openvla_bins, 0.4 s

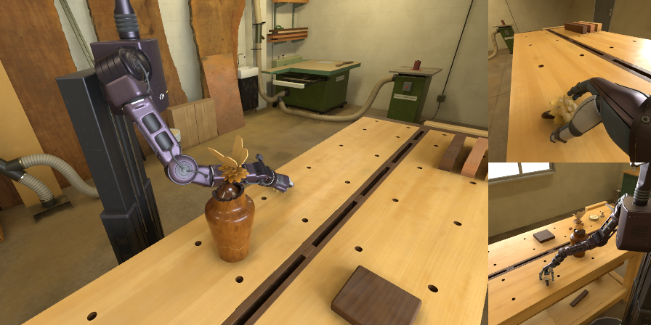R 141 89 1056, -2 35 94, 100 4 1, 70, tips 13 -3 105, 20 81 106, 5 80 106, -8 34 55, -18 33 50. Camera 607, -4 -88 -47

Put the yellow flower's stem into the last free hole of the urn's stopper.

128 128 130 127 129 129 223 128 128 128 128 128 128 128 128 128 128 128 128 128 128 128
